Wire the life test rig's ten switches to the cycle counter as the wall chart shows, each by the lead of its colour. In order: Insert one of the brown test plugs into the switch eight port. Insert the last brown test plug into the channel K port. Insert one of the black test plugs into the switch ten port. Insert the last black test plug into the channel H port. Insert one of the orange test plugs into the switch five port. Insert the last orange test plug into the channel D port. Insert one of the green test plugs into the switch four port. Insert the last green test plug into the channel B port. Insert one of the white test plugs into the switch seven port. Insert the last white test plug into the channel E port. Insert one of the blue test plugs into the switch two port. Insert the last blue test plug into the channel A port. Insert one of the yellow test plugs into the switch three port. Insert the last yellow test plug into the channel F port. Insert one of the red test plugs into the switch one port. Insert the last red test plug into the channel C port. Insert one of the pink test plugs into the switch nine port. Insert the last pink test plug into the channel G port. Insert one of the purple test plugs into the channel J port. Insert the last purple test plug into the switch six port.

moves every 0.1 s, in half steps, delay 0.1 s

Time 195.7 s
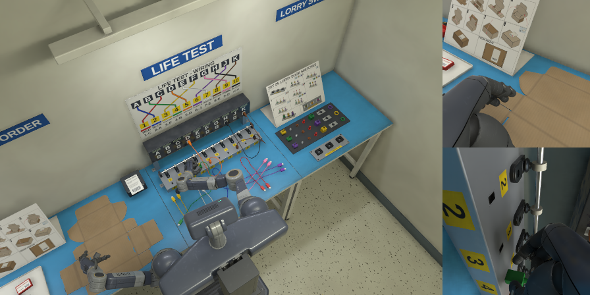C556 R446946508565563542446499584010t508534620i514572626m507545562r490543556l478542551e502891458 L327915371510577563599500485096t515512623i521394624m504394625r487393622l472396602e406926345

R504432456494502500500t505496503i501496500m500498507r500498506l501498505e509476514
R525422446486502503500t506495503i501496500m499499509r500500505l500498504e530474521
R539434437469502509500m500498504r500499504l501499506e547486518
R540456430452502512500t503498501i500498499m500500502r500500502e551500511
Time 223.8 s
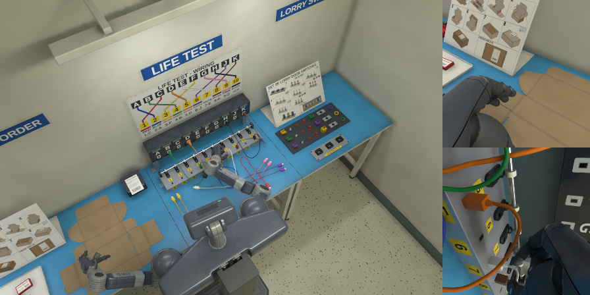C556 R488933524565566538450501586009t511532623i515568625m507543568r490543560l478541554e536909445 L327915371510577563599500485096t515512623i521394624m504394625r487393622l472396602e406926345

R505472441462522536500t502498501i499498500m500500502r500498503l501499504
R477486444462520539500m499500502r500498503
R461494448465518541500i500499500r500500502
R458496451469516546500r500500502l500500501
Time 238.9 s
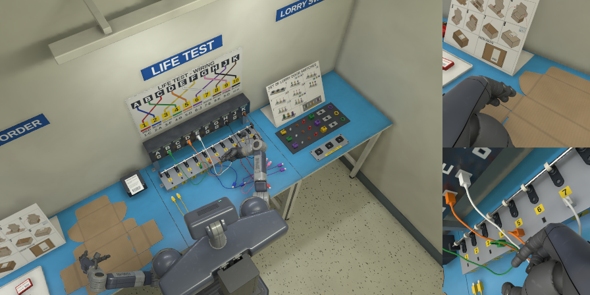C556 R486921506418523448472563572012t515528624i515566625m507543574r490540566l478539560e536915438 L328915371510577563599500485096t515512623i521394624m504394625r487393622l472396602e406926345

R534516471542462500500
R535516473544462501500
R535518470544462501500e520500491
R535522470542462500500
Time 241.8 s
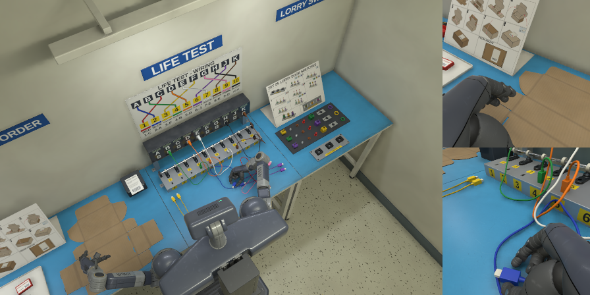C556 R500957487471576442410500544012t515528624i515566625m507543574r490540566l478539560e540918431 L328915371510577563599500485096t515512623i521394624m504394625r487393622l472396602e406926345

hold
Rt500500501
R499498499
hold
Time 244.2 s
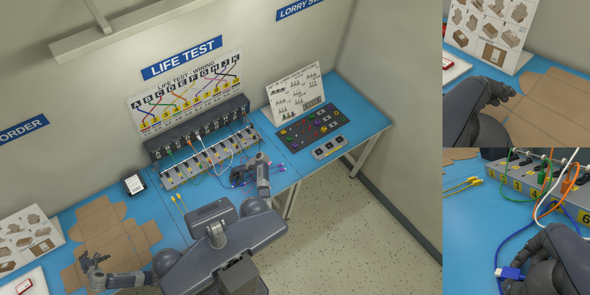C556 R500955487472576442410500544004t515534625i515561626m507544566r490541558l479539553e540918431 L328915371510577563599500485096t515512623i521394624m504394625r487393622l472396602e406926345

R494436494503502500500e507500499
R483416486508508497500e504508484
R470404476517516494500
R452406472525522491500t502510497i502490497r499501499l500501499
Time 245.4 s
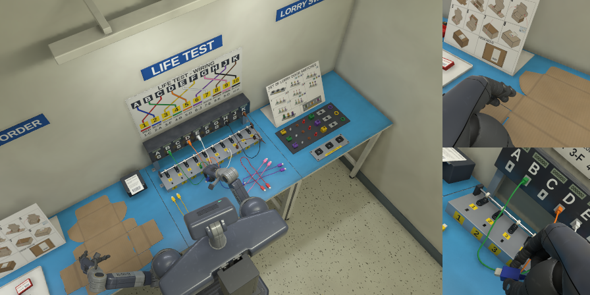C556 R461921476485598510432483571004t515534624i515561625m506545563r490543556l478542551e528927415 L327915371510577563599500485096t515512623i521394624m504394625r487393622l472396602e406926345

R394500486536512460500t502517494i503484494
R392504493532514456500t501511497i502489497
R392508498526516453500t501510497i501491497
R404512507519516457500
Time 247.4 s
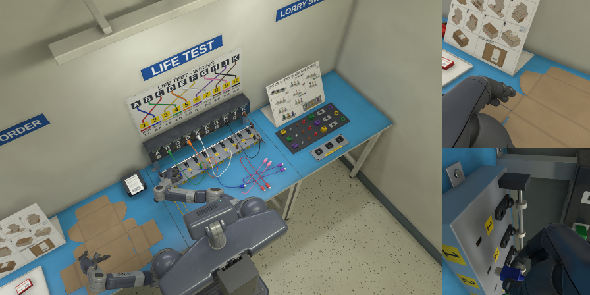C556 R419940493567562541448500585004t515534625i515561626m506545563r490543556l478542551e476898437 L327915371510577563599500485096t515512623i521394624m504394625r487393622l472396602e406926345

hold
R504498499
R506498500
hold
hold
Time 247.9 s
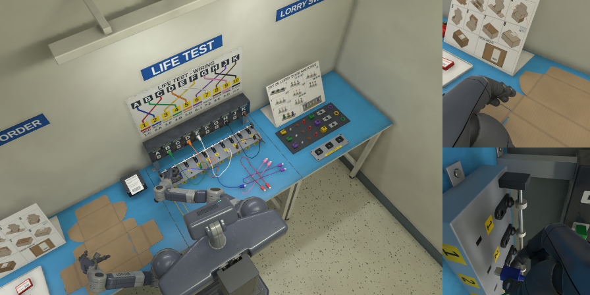C556 R420940493567562541448500585004t515534625i515561626m506545563r490543557l478541552e476898437 L327915371510577563599500485096t515512623i521394624m504394625r487393622l472396602e406926345

hold
R503502497506498497500
R503506494510496496500
R503508494507496496500
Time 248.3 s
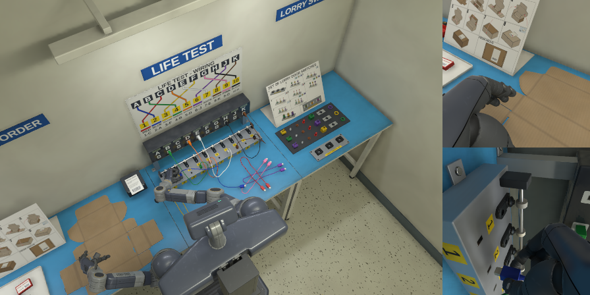C556 R420941493568559544447498585004t515534625i515561626m506545563r490543557l478541552e476899436 L327915371510577563599500485096t515512623i521394624m504394625r487393622l472396602e406926345

R501506499504498499500
hold
hold
R504498499
Rt500508497m500500501
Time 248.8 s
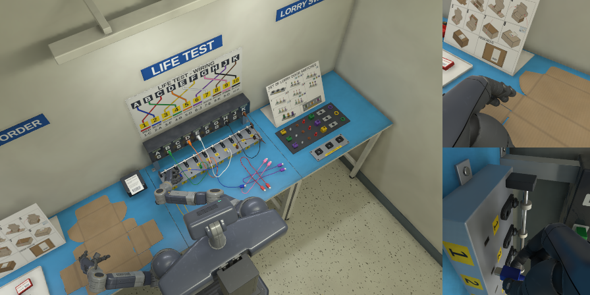C556 R420942493568558546446497584004t515534625i515561626m506545563r490543557l478541552e476899436 L327915371510577563599500485096t515512623i521394624m504394625r487393622l472396602e406926345

hold
hold
R503500500
R504504499499498501500
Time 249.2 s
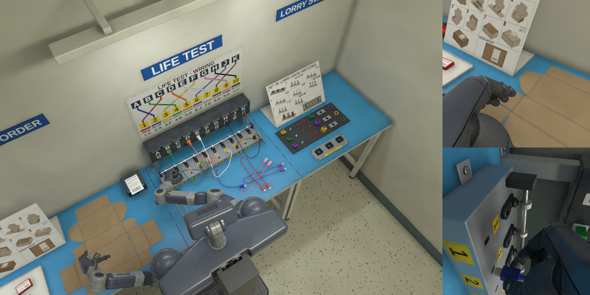C556 R420942493568558546446497584004t515534624i515561626m506545564r490543557l478541552e476899436 L327915371510577563599500485096t515512623i521394624m504394625r487393622l472396602e406926345

R506508497
R506510497501498501500
R504506499
R504504499t501509498i502490497
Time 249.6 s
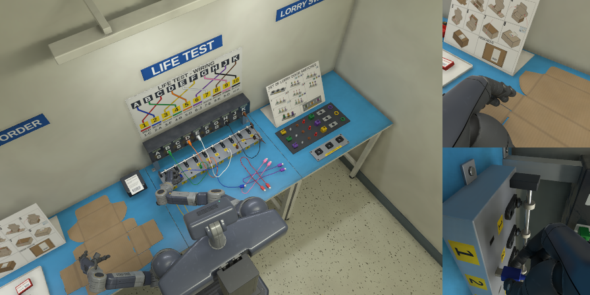C556 R420943493566558547445496583004t514534624i515562626m506545564r490543557l478541552e477900436 L327915371510577563599500485096t515512623i521394624m504394625r487393622l472396602e406926345

Rt502510497i502488496r500500499
Rt502512497i502486495m500500499l500501499
Rt503514496i503483494
R503496500t503516495i503482494
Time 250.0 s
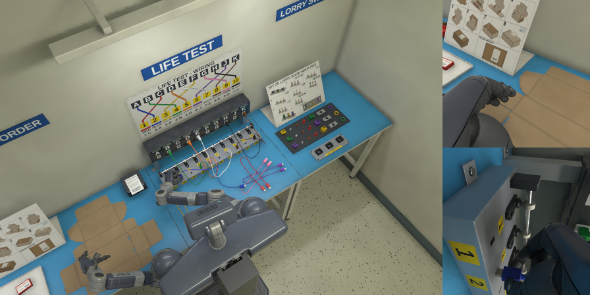C556 R420944493566558547445496583004t514534624i515561626m506545563r490543556l478542551e477900436 L327915371510577563599500485096t515512623i521394624m504394625r487393622l472396602e406926345

R503492500497500500500t503517494i503482493
R503490503t502515495i502485494
R503490503499502499500t502510497i502490497m500501500
Rt502508498i501492498
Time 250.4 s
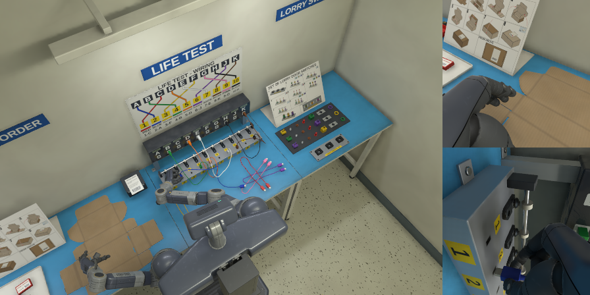C556 R420942493567559546445497583004t515534624i516560625m506545563r490543556l478542551e478900436 L327915371510577563599500485096t515512623i521394624m504394625r487393622l472396602e406926345

hold
R503498500m500500501
Rl500499501
hold
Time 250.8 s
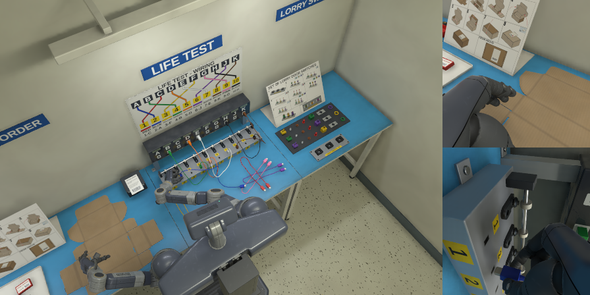C556 R420942493567558545445498584005t516533625i515561626m506545563r490543556l478542551e477899436 L327915371510577563599500485096t515512623i521394624m504394625r487393622l472396602e406926345

hold
R503500500501496501500
R503504497503492500500
R506508497503494500500
R506510497503496500500
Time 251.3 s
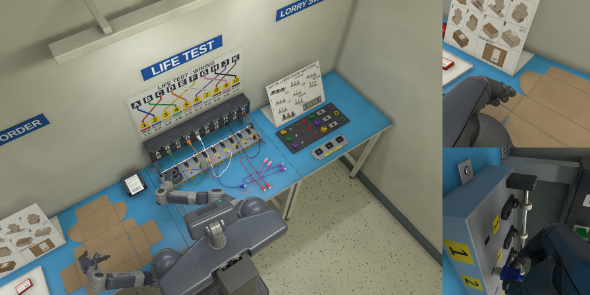C556 R420942493566558548443497582005t516533625i515561626m506545563r490543556l478541552e478901436 L327915371510577563599500485096t515512623i521394624m504394625r487393622l472396602e406926345

R504508499
hold
Rt501510497i502489497
Rt501512496i502488496l501501500
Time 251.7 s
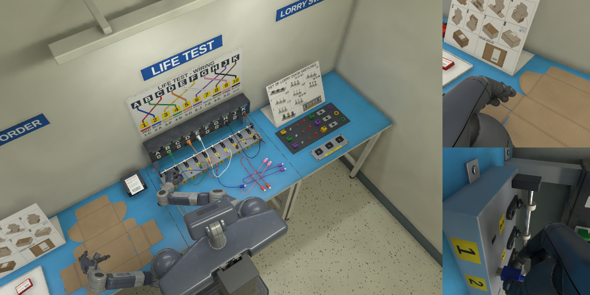C556 R420944493565557550441496581005t515534625i515561626m506545563r490543556l478541552e479902436 L327915371510577563599500485096t515512623i521394624m504394625r487393622l472396602e406926345

Rt501514496i502485495
R504506499501500501500t502516495i503483494m500500499
R506510497504500504500t502517494i503482493l500500499
R507512496t503517494
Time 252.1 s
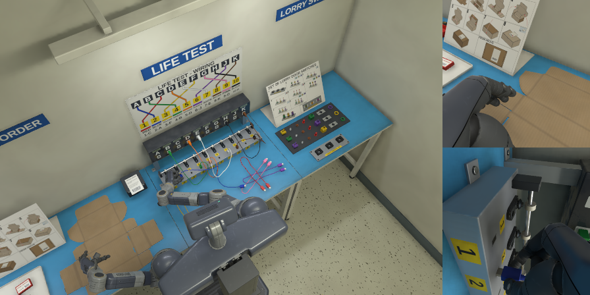C556 R420944493565557551441495581004t514534624i515561626m506545563r490543556l478542551e479902436 L327915371510577563599500485096t515512623i521394624m504394625r487393622l472396602e406926345

R506510497501502501500t504517494
hold
hold
hold
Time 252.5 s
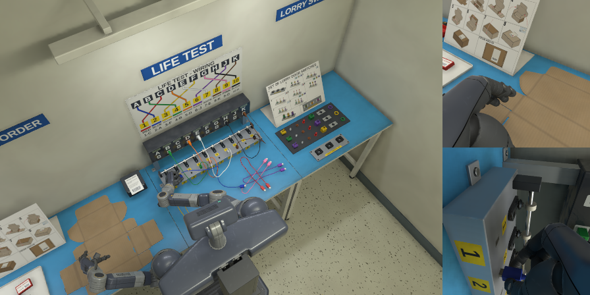C556 R420945493564557552442492581003t514535624i515561625m506545562r490543556l478542551e479902436 L327915371510577563599500485096t515512623i521394624m504394625r487393622l472396602e406926345

R510510498503500503500t505525490i505474488m500500501l501500501e507502504
R514514497509500506500t507531486i507468484
R514520494510500507500t507532485i507467483
R515528493511502508500
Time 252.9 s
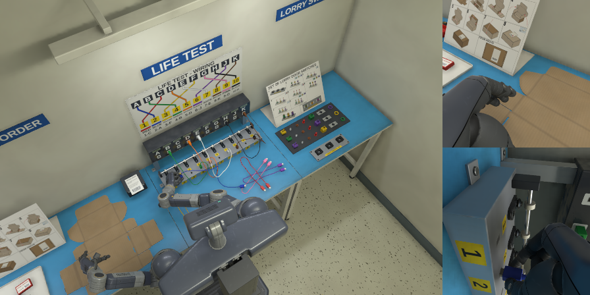C556 R421945493563556554442487580002t513536624i515561625m506545563r490543556l478542551e481903436 L327915371510577563599500485096t515512623i521394624m504394625r487393622l472396602e406926345

R515532493510502507500
R515534493506500506500t507530486m500500499
R513524496
R513520496497502500500
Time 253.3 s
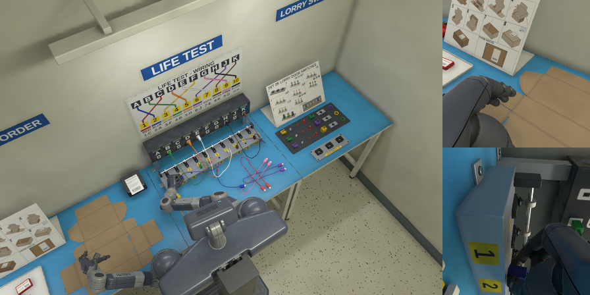C556 R421948492559554560443476578000t511539622i515564626m506545563r490543556l478542551e482905435 L327915371510577563599500485096t515512623i521394624m504394625r487393622l472396602e406926345

R511518497t509525488
hold
hold
R508510500487502493500t508519492i505471488
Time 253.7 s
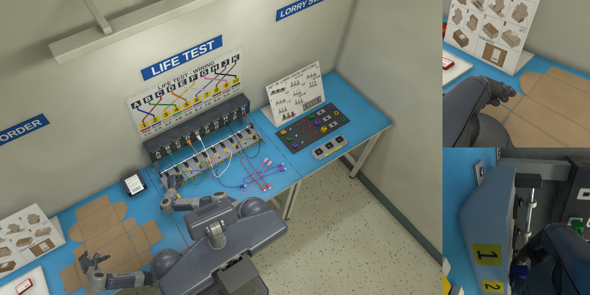C556 R421949492559554560443475578000t509541622i515565626m506545562r490543556l478542551e482905434 L327915371510577563599500485096t515512623i521394624m504394625r487393622l472396602e406926345

R504504504477502486500t503507498i502490498
R499498507474500486500t499500500i499501500
R496496507476500488500t498499500i498503500
R499496507486500492500t499499499i499504500
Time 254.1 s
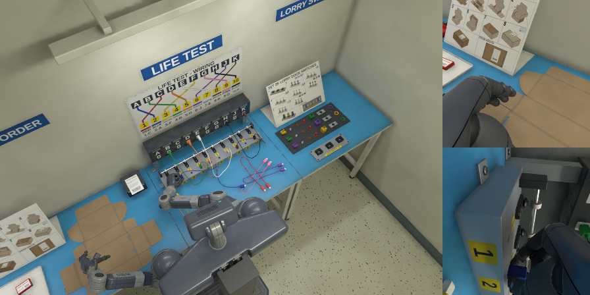C556 R421948492563557553442489581002t510538623i516565626m506545562r490543556l478542551e480903435 L327915371510577563599500485096t515512623i521394624m504394625r487393622l472396602e406926345

Rt499499499i500505500
hold
Ri500503500
Rt499502499i500499500
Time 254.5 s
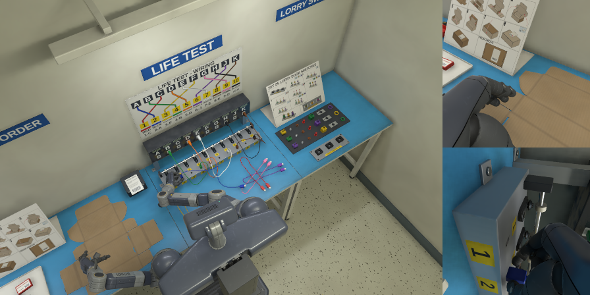C556 R420948493565557549442496581009t510533623i515570626m506545562r490543556l478542551e479901436 L327915371510577563599500485096t515512623i521394624m504394625r487393622l472396602e406926345

Rt499502498
Rt499503498
Li499500500m500507500r500502500
Rt499504499 Li497500500m500533494r500520501l501508504
Li495500500m501556473r501552487l503537506
Rt499504499 Li495500500m502552457r502563458l507561486
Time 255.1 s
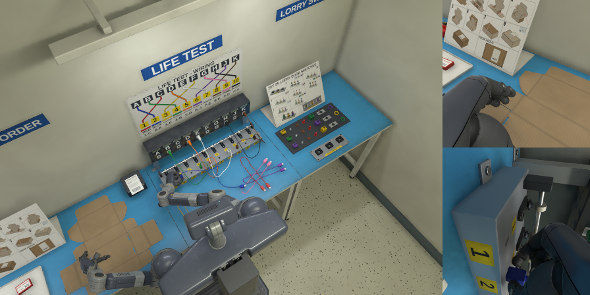C556 R420948493565557549442496581009t509533622i515569626m506545562r490543556l478542551e479901436 L327915371510577563599500485096t515512623i520394624m504405625r487398622l472397603e406926345

Rt499504499 Lm502529460r502543447l507555457
Lr502516459l505528453
Rt500505499 Lm500502491r501502485
Lm500501494r500500498l500499493
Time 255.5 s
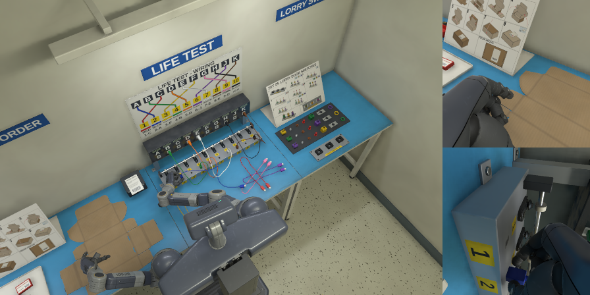C556 R420948493565557549442496581008t508534622i515569626m506545562r490543556l478542551e479901436 L327915371510577563599500485072t515512623i515395624m506456580r490460572l480462570e406926345

Lr500500498l500500498
Lr500499497l500500498
Lr500500498l500500498
R500498500t500505498 Lr500500498
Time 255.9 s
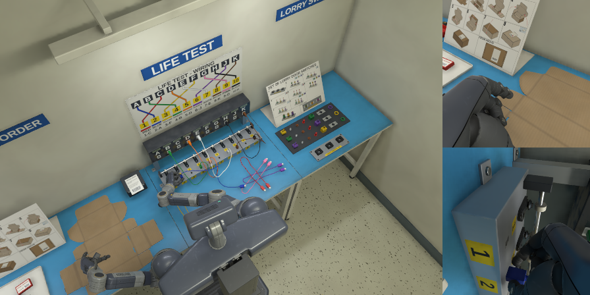C556 R420948493565557549442496581008t509534622i515569626m506545562r490543556l478542551e479901436 L327915371510577563599500485072t515512623i515395624m506457574r490460567l479461560e406926345

R490494493 Lr500500499
R480486483t500506498
R480468472
R488448463
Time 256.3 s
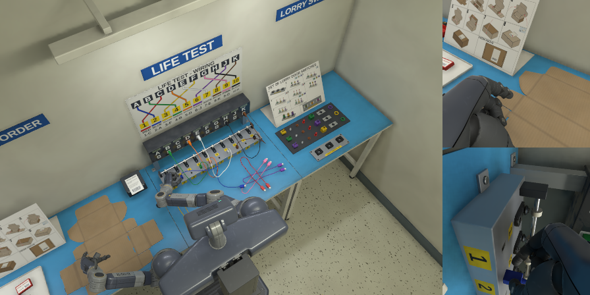C556 R417945491565557550442496581004t508538621i515569626m506545562r490543556l478542551e476900434 L327915371510577563599500485072t515512623i515395624m506457574r490460566l479461560e406926345

R512430450t503493502i500499499m500499505r500498503l500499501
R538424444t504490503i500498499m500498507r500497504l501498505
R569438453494502506500t505490503i500498499m500499508r500498506l500499504
R594456467490502513500t504494502i500498500m500500506l500499503e584538526
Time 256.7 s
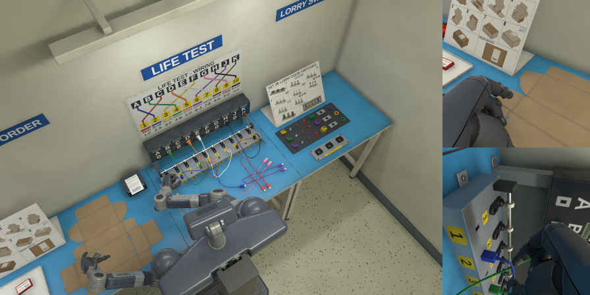C556 R421931480564559550441496581008t512532623i515568625m506543568r490541559l479540554e480902437 L327915371510577563599500485072t515512623i515395624m506457574r490460566l479461560e406926345

R612470489483502523500m500500505l500500502
R619478507476502533500m500500502r500500502
R622482519472502540500m500500502r500500502l500500502
R623484523472502546500r500500502
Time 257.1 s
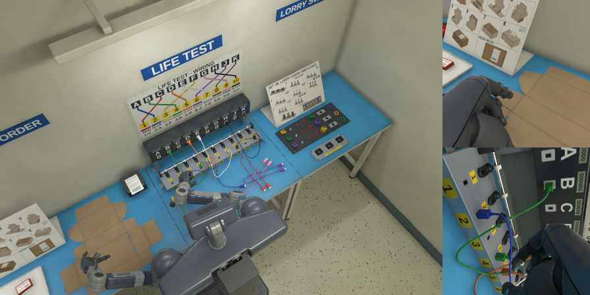C556 R445925478549578539442495582012t515528624i515567625m507543573r490540563l478540557e504913439 L327915371510577563599500485072t515512623i515395624m506457574r490460566l479461560e406926345

R620486526476502550500r500500502l500500502
R618486526479504553500r500500502
R615486526484506554500e557538396
R612488526488510555500l501499501e532528399
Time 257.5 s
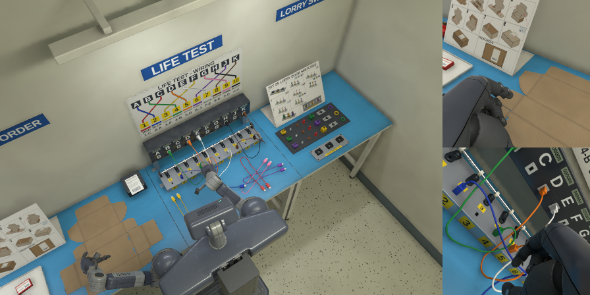C556 R470923483514596523447488584012t515528624i515566625m507543574r490540566l478540559e526925422 L327915371510577563599500485072t515512623i515395624m506457574r490460566l479461560e406926345

R612490526491518552500
R613492527492524551500
R612492526492528548500
R611492524489532545500
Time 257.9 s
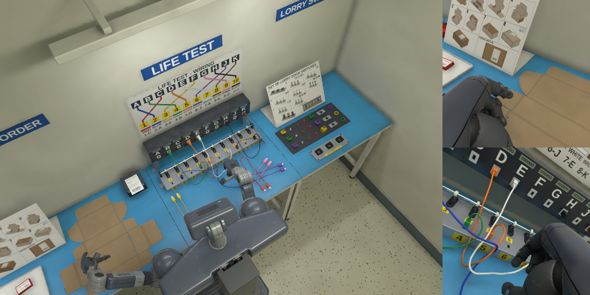C556 R496920489473595518472475593012t515528624i515566625m507543574r490540566l479539560e528930400 L327915371510577563599500485072t515512623i515395624m506457574r490460566l479461560e406926345

R611494524486536543500
R612494526486538540500
R612492526485540536500
R612492526481538531500
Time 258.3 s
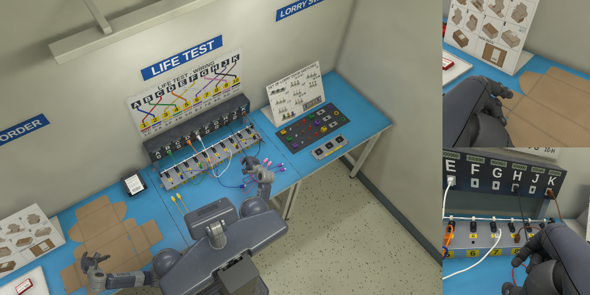C556 R517918494452586519503480598012t515528624i515566625m507543574r490540566l479539560e529930400 L327915371510577563599500485072t515512623i515395624m506457574r490460566l479461560e406926345

R608494524479534527500
R599494524483528523500e547484535
R578494518487520516500
R557494511492512509500
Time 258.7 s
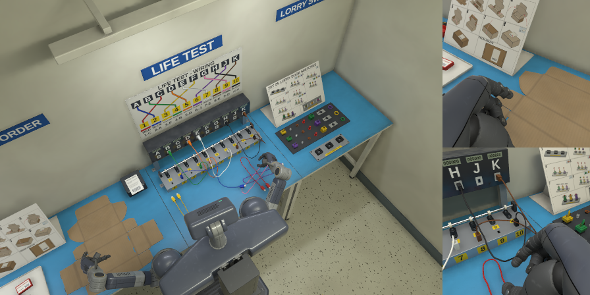C556 R539917500440578521529496596012t515528624i515566625m507543574r490540566l479539560e537928408 L328915371510577563599500485072t515512623i515395624m506457574r490460566l479461560e406926345

R528496505496506504500
R508498500
hold
hold
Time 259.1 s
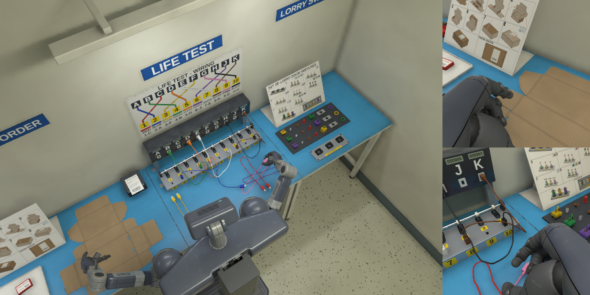C556 R545916501439576521532500595012t515528624i515566625m507543574r490540566l479539560e541926411 L328915371510577563599500485072t515512623i515395624m506457574r490460566l479461560e406926345

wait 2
R499500499
hold
R499500499
hold
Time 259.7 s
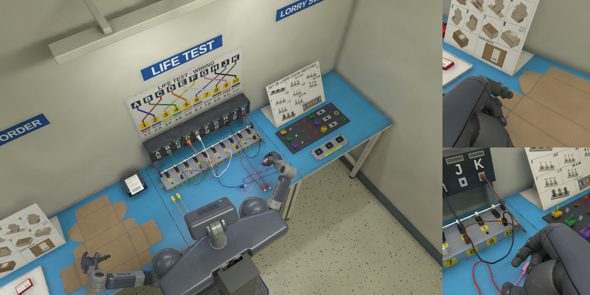C556 R544916501439576521532500595012t515528624i515566625m507543574r490540566l479539560e541926411 L328915371510577563599500485072t515512623i515395624m506457574r490460566l479461560e406926345

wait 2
B500494500
B500483500
B500471500
B500460500
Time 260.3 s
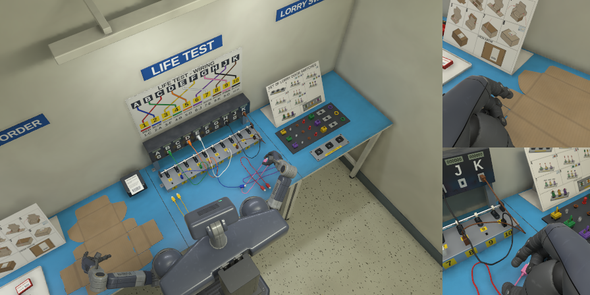C556 R547916503439577521532500595012t515528624i515566625m507543574r490540566l479539560e547926414 L330916373510577564599499485072t515512623i515395624m506457574r490460566l479461560e412926349

B499450500
B499444500
B500441500
B500440500
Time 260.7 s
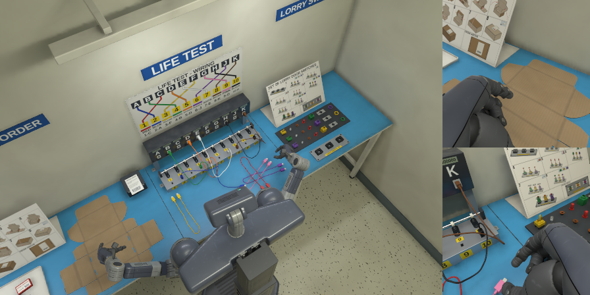C556 R565916514439576521532500595012t515528624i515566625m507543574r490540566l479539560e562926423 L349915384510577563599500485072t515512623i515395624m506457574r490460566l479461560e427926358

B500442500
B500447500
B499454500
B499464500
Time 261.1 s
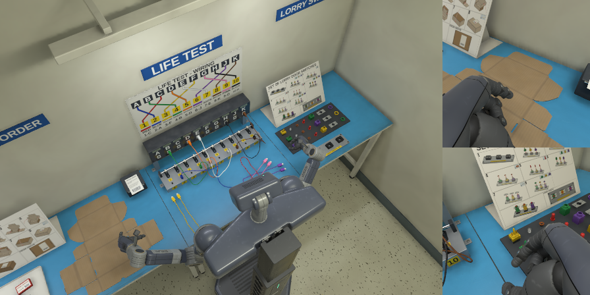C556 R587917527439576521532500595012t515528624i515566625m507543574r490540566l479539560e584926437 L371915398509577563599500485072t515512623i515395624m506457574r490460566l479461560e449926371

B500475500
B500488500
hold
hold
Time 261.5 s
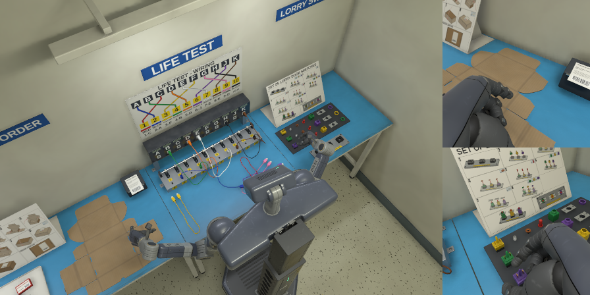C556 R598917534439576521532500595012t515528624i515566625m507543574r490540566l479539560e594926443 L381915404509577563599500485072t515512623i515395624m506457574r490460566l479461560e459926377

hold
hold
hold
hold
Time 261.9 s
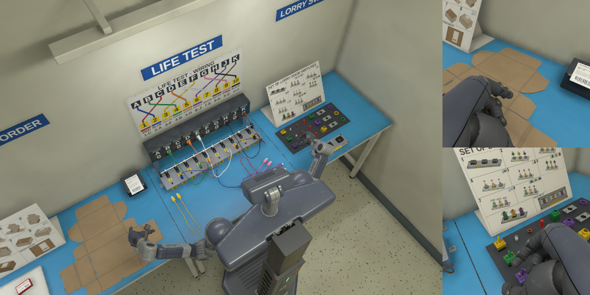C556 R597916533439577521532500595012t515528624i515566625m507543574r490540566l479539560e594926443 L380915403510577563599500485072t515512623i515395624m506457574r490460566l479461560e459926377

hold
hold
hold
hold
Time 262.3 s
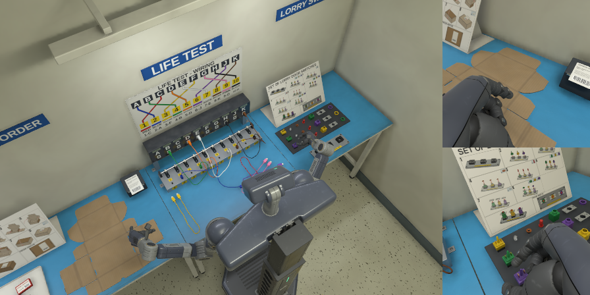C556 R597916533439576521532500595012t515528624i515566625m507543574r490540566l479539560e594926443 L380915403510577563599500485072t515512623i515395624m506457574r490460566l479461560e459926377

hold
L520502511501504499500t500496501i500510502
L543504525501508496500t500488502i500517502
L565508539503512491500t500489501i500516501
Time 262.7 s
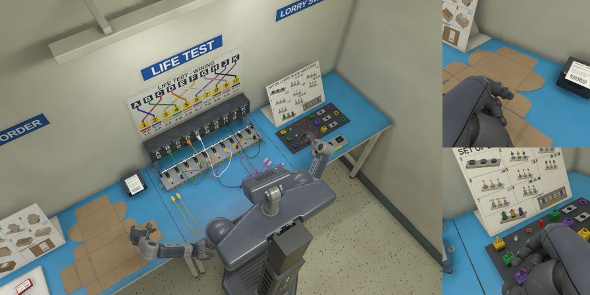C556 R597916533439576521532500595012t515528624i515566625m507543574r490540566l479539560e594926443 L383916405512576563599499483067t515510624i515400625m506457574r490460566l479461560e460926377

L581510549504518490500t500487500i500511500
L590510554504522487500t500490500i500511500
L594510558504526484500t500489500i500512500
L594512558504528484500t500488500i500511500
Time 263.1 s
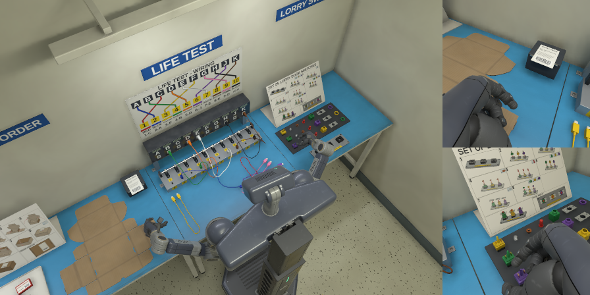C556 R597916533439576521532500595012t515528624i515566625m507543574r490540566l479539560e594926443 L402918416527573562595491469043t515495625i515417626m506457574r490460566l479461560e470929377

L592514557503530486500t500489500i500512500
L591512558503534486500t500490500i500511500
L593512560500534486500t500491500i500506500
L593512560498534490500t500490500i500504500
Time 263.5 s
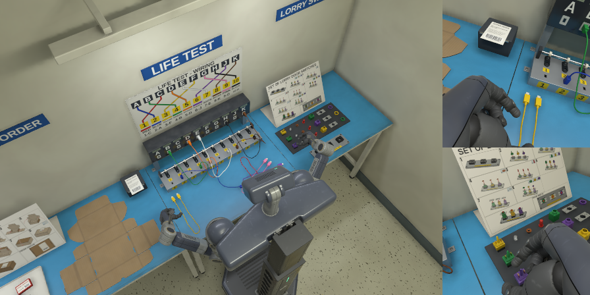C556 R597916533439576521532500595012t515528624i515566625m507543574r490540566l479539560e594926443 L424920430549568554583482448023t515482625i515431626m506457574r490460566l479461560e478930375

L593512560500536494500t500498499i500505499
L594510558501536496500t501488497i502516496m500500498r500500498l500499498
L595510560501536499500t500498500i500502500m500499500r500499500l500499500
L595512560501534504500t501489498i501508498m500500499r500500499l500500499
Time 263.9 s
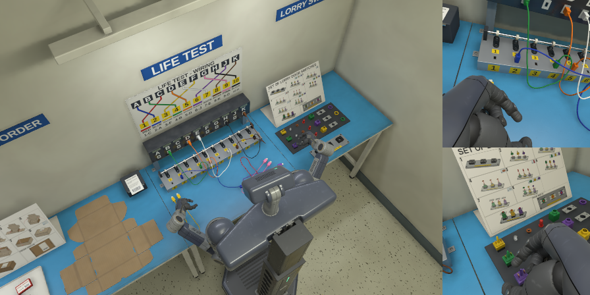C556 R597916533439576521532500595012t515528624i515566625m507543574r490540566l479539560e594926443 L446923443565566538565478427008t516472623i516442624m506457573r490460565l479461559e483930373

L594514558504534507500t499502501i498492502m500500501r500500501l500500501
L595512560507534510500t499501501i499494501m500500501
L595512560509532511500
L594514558509530511500
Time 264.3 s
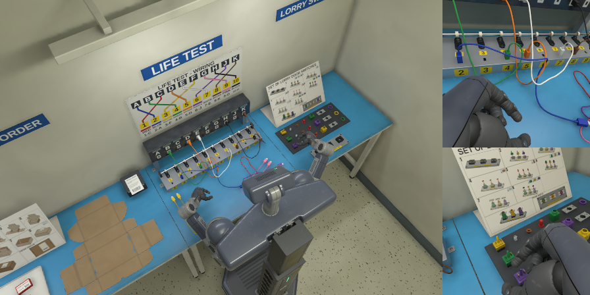C556 R597916533439576521532500595012t515528624i515566625m507543574r490540566l479539560e594926443 L468926456569569522544484412010t515471624i515436625m506457574r490460566l478461560e485931371

L595516557510528513500
L594520558511526511500
L594524558511524511500
L590536554510520510500
